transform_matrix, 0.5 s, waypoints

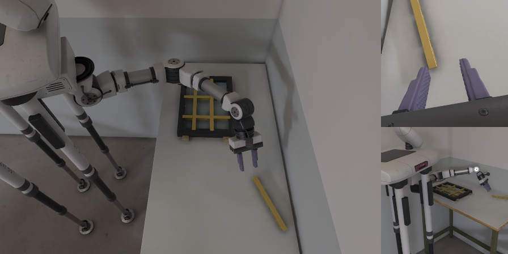R 752 -432 933, -2 -60 -80, -100 4 0, 42. Base. Camera 438 -761 1789, 15 54 -82, 95 -30 -2
matrix: -0.032 -0.999 -0.023 0.752 -0.800 0.039 -0.598 -0.432 0.599 -0.001 -0.801 0.933; gripper: 0.042
base: 0.000 0.000 0.000

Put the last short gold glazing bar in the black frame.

matrix: 0.049 -0.998 0.041 0.783 -0.781 -0.064 -0.621 -0.542 0.623 -0.002 -0.783 0.917
